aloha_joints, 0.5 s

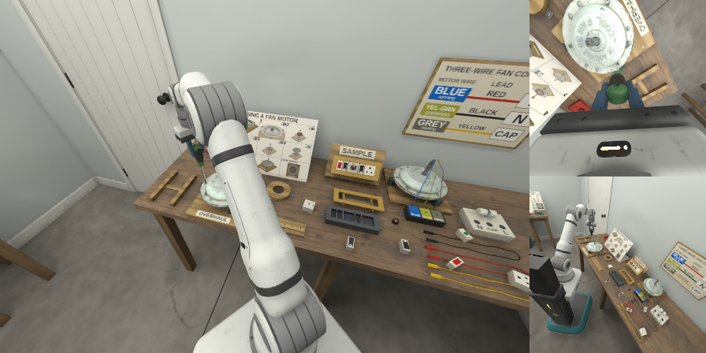R joints 6 37 73 0 70 167, 691 -61 224, 1 0 -100, -13 99 0, 31. Torso joints 466. Base. Head -35 43. Camera -8 103 705, 60 -42 -68, -57 -82 0
[0.097, 0.644, 1.268, -0.001, 1.221, 2.912, 0.28, 0.466, 0.000, 0.000, 0.000, -0.607, 0.744]

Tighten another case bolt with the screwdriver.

[0.100, 0.643, 1.259, 0.006, 1.230, 2.029, 0.20, 0.466, 0.000, 0.000, 0.000, -0.607, 0.744]
